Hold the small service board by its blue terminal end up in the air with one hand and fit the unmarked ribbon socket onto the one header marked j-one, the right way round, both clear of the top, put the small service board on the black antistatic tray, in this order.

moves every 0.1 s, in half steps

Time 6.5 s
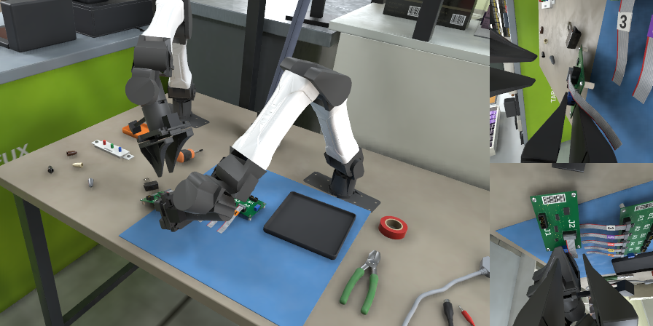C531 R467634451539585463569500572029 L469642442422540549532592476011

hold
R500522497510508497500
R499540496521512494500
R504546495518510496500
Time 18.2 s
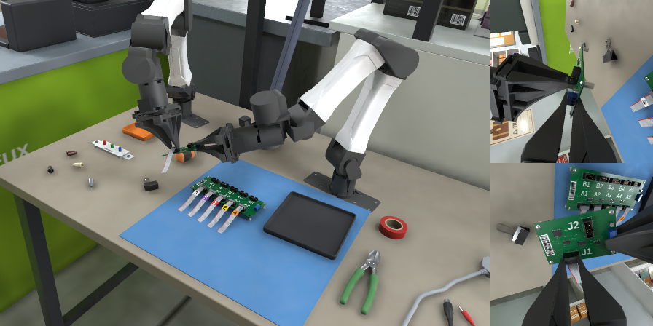C531 R469624465528591468589464474016 L482622465405530498530593477011

hold
R499496498498500501500 L507518502501500492500
R500500497498500501518 L498494504500502503500
R498500497498500501500 L498490501501500504500
L498492501500500503500
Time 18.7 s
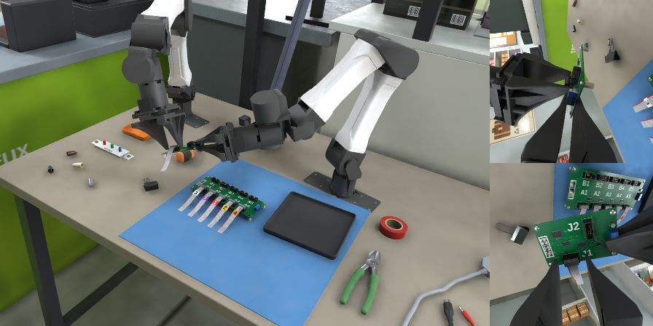C531 R470624465527591468590464474034 L482620466404529499528593478011

L500496500
R498498501
R494488505
R490474510 L501494502
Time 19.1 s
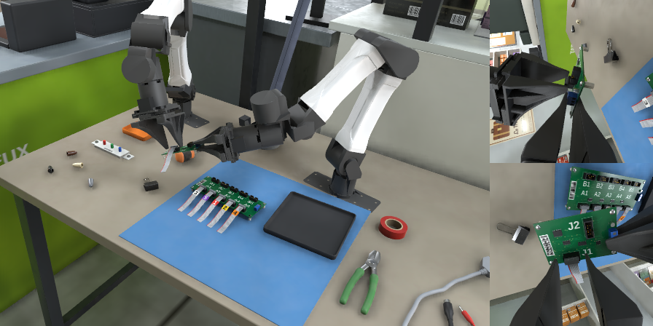C531 R469624466527591468590464474034 L482621466404529499529593478011

R484460525 L518494491500504500500
R480452543 L541496481500506497500
R478458566 L568502467501508494500
R480474582 L587510462502510493500
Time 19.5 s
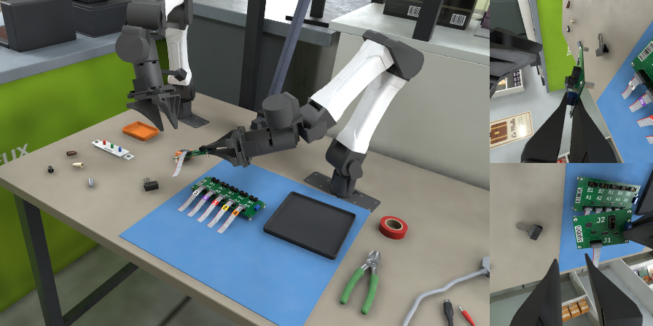C531 R465617473527591467590464474034 L490621462405532502530592477011

R478492593 L596514458502512493500
R478498596 L598514457501512492500
R481498580 L597512455503512490500
R488498560 L594506452504512492500
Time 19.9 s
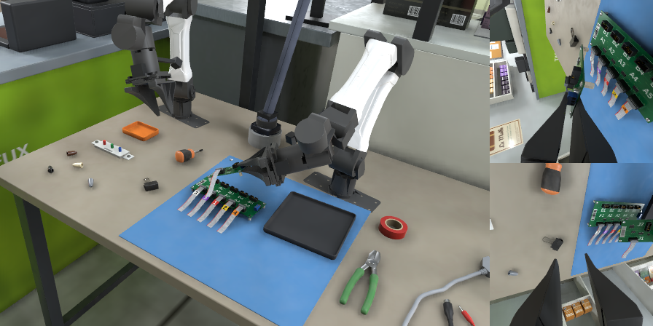C531 R461615492527591467590464474034 L512626452409540511537590476011

R494500535 L592500449502512496500
L589500448502512496500
L589502451504510495500
L593504453504510495500
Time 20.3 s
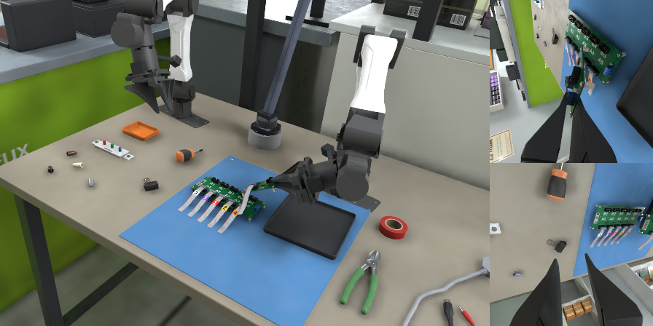C531 R460616494527591467590464474034 L530628441413546518541588474011

L596506458502510496500
R501498504 L599510464503510498500
L598518482503508498500
L592524504503506498500
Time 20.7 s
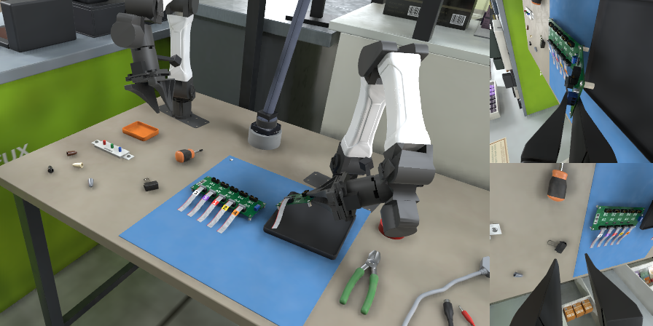C531 R460616494527591468590464474034 L549631436416549524542586473011

L576524519
L557520521
L531512517
L512504509
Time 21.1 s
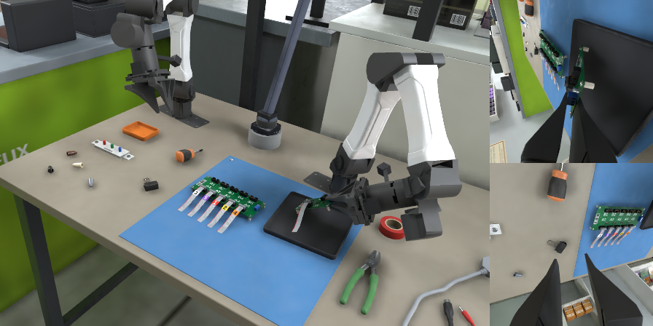C531 R460616494527591468590464474034 L559635439417549525542586472011

hold
hold
L497508500507500499500
L495518496512500499500
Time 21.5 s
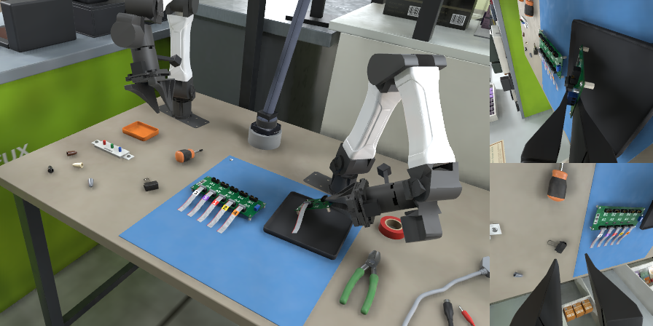C531 R460616494527591468590464474034 L559636438417549526543587474011

L496522495
L498520497504500499510
L502518499499500496508
L506520498494500489500
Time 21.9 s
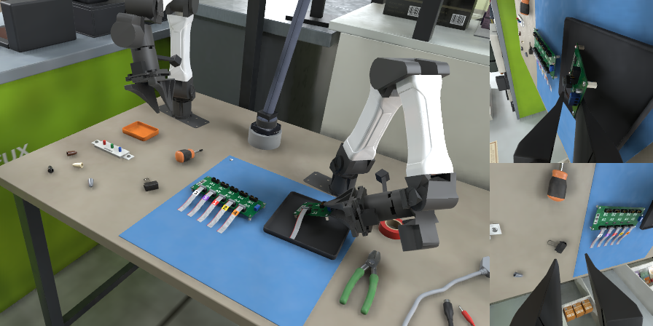C531 R460616494527591468590464474034 L559640438418550527545586475019

L509526495492500486500
L511532491491500485500
L511534491491502485500
L509530495489502483500
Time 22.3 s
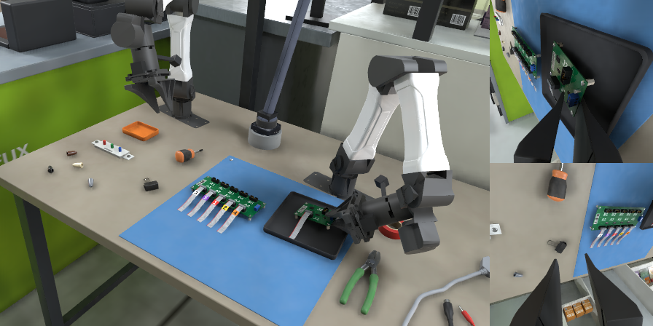C531 R460616494527591468590464474034 L561647436424560524553579470019

L509522495492500486500
L512516496494500489500
L515510493495500494500
L518504494
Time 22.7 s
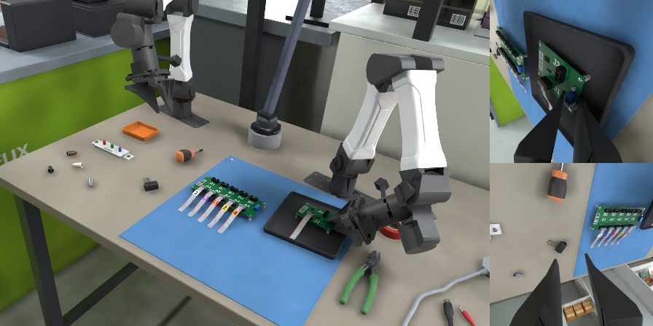C531 R460616494527591468590464474034 L563649435427565521557575467019

hold
L511504494
hold
hold
L518492494504502505500
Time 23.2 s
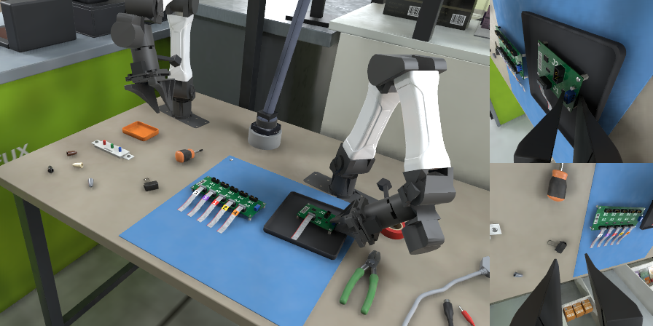C531 R460616494527591468590464474034 L564649435427565521557575467019

L530480489507502512513
L534474489509500515500
L528474493508500514500
L518484496507500509500
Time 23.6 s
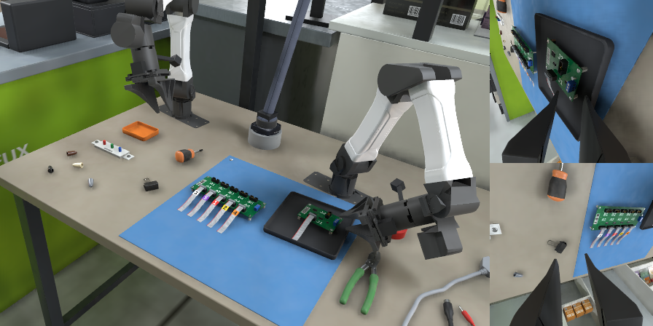C531 R460616494527591468590464474034 L570644433421557524550582471032

L510494500
hold
hold
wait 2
L511496491498498494513
